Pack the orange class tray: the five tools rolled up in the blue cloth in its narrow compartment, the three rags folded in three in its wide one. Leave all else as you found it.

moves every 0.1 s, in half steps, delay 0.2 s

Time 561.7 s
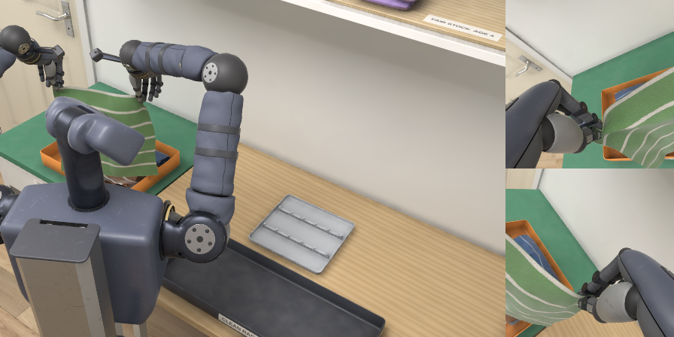C538 R433707588494600505509495600000t516542625i522550626m507549627r488547621l472550609e494643508 L372707598501600505478505403000t516458625i523448626m507453625r487453622l472451609e315703528

hold
hold
hold
hold
hold
hold
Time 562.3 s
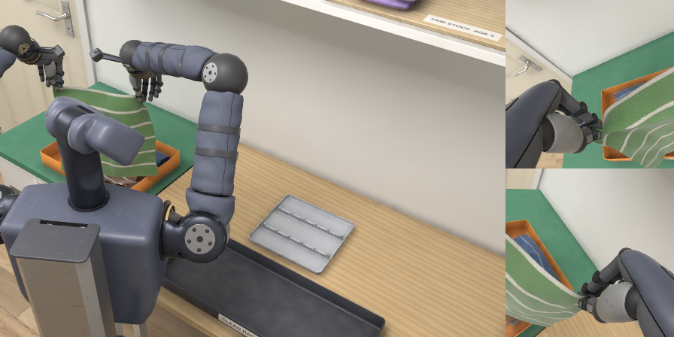C538 R433707588494600505509495600000t516542625i522550626m507549627r488547621l472550609e494643508 L372707598501600505478505403000t516458625i523448626m507453625r487453622l472451609e315703528

R499500506500504500500 L500500514502504499500
R496500512501508502500e496508512 L498500528502506499500
R496500515501508502500e498512518 L498500536502508499500
R497502517501508502500e497512517 L498502536503508501500
R496500515501508502500e494512516 L499500534504508499500
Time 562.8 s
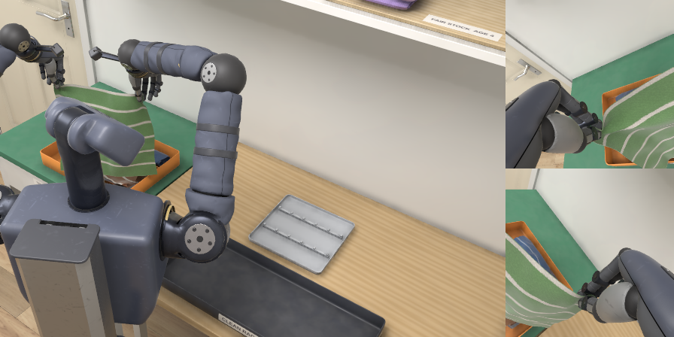C538 R433706589493600506512495599000t516542625i522550626m507549627r488547621l472550609e493643509 L372707602502600506475506403000t516458625i523448626m507453625r487453622l472451609e316703528

R495500513501508502500e494512516 L498500533503508498500
R495500513501508502500e493512515 L498500533503508498500
R496500515501508502500e493512515 L499500534503508501500
R496500515501508502500e492514517 L499500534503508501500
R496500515501510502500e491514516 L499500534503508498500
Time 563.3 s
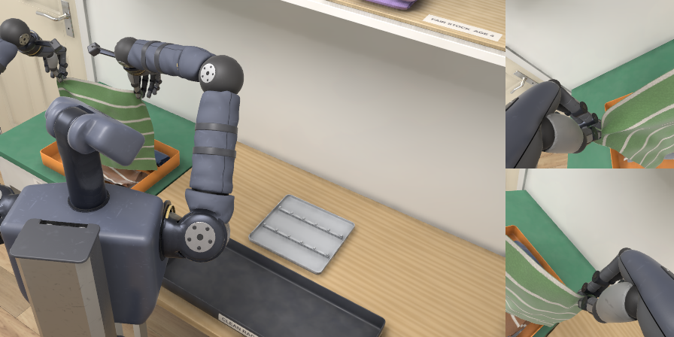C538 R431707593492599508520494598000t516542625i522550626m507549627r488547621l472550609e492647513 L372707612504600508467509406000t516458625i523448626m507453625r487453622l472451609e319703532

R495500513501508502500e491514516 L498500533503508498500
R493498515501508502500e491512516 L498500533503508501500
R493500515501508502500e490514517 L499498534504508499500
R495502513501508502500e490514517 L501500533503508498500
R496500515501510502500e489514515 L501500533502508499500
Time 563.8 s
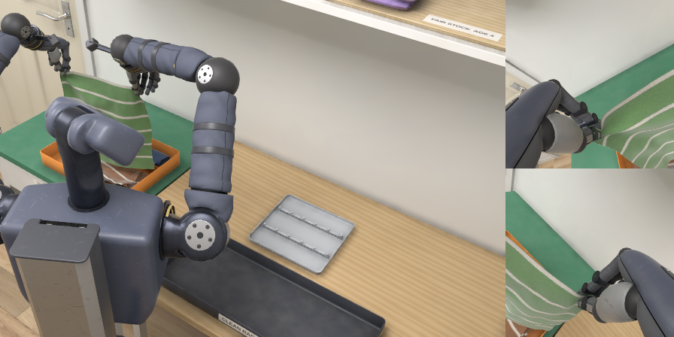C538 R430707598491599509528494596000t516542625i522550626m507549627r488547621l472550609e490650518 L371707621505599510460511409000t516458625i523448626m507453626r487453622l472451609e324703536

R493500515501508502500e489514515 L498498533503508501500
R493500515501508502500e489516515 L500498532504508499500
R495500513501510502500e489516515 L501500533504508499500
R496500515501510502500e487516513 L501500533504508499500
R494500516501508502500e486518515 L501498533503508498500
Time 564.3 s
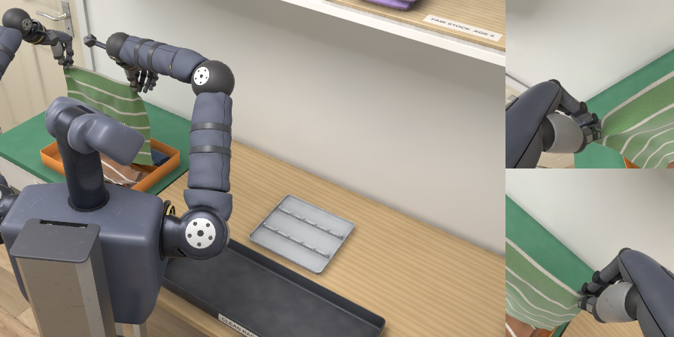C538 R428707602491599510536494593000t516542625i522550626m507548627r488547621l472550609e487654522 L371707631507599512453514413000t516458625i523448626m507453626r487453622l472451609e330702540

R493500515501508502500e486518515 L499500534502508499500
R493500515501508502500e486516515 L499500534503508501500
R493500515501508502500e483516514 L501498533504508499500
R493500515500508500500e483518511 L500498529503508498500
Re490512507 L500500517
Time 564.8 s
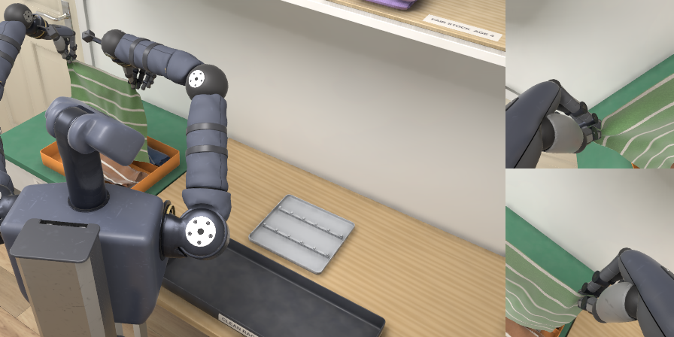C538 R426707606490599512543493590000t516542625i522550626m507548627r488547621l472550609e483659526 L371707640509599514447516417000t516458625i523448626m507453626r487453622l472451609e340698544

R499500503
L500500500501500502500
hold
hold
hold
